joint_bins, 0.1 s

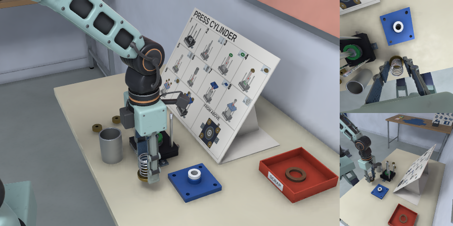R joints -23 9 3 126 0 45 13, 357 160 866, 0 1 -100, 23 -97 0, 47. Torso joints 245. Base. Camera 256 -566 1474, 17 83 -54, 98 -21 -1

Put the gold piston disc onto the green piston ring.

127 123 129 119 128 142 130 70 128 128 128 128
